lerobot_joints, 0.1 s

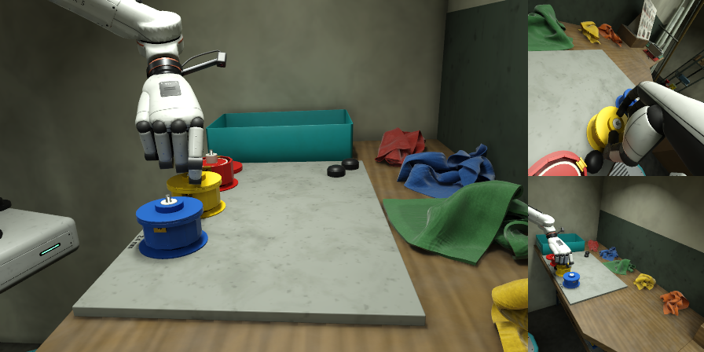R joints -41 3 117 -63 80 89, 489 192 867, 2 1 -100, 61 -79 0, 21, tips 24 37 154, 25 95 155, 9 64 89, -14 60 80, -31 59 73. Torso joints 356. Base. Camera 898 -397 1095, -40 87 -30, 92 40 -5
{"j1.pos": -40.8, "j2.pos": 2.8, "j3.pos": 117.1, "j4.pos": -63.5, "j5.pos": 79.9, "j6.pos": 89.3, "grip.pos": 15, "thumb_x.pos": 24.1, "thumb_y.pos": 37.2, "thumb_z.pos": 153.8, "index_x.pos": 24.5, "index_y.pos": 95.0, "index_z.pos": 155.0, "middle_x.pos": 9.0, "middle_y.pos": 63.8, "middle_z.pos": 88.6, "ring_x.pos": -14.0, "ring_y.pos": 60.5, "ring_z.pos": 79.9, "little_x.pos": -31.1, "little_y.pos": 59.1, "little_z.pos": 72.7, "t1.pos": 355.9, "forward.pos": 0.0, "left.pos": 0.0, "turn_left.pos": 0.0}

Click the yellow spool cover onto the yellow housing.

{"j1.pos": -40.7, "j2.pos": 4.0, "j3.pos": 118.0, "j4.pos": -63.1, "j5.pos": 78.1, "j6.pos": 91.0, "grip.pos": 4, "thumb_x.pos": 24.7, "thumb_y.pos": 43.7, "thumb_z.pos": 153.1, "index_x.pos": 25.2, "index_y.pos": 90.1, "index_z.pos": 154.5, "middle_x.pos": 9.0, "middle_y.pos": 63.2, "middle_z.pos": 88.9, "ring_x.pos": -14.1, "ring_y.pos": 60.1, "ring_z.pos": 80.1, "little_x.pos": -30.2, "little_y.pos": 58.7, "little_z.pos": 73.1, "t1.pos": 355.0, "forward.pos": 0.1, "left.pos": 0.1, "turn_left.pos": 0.0}
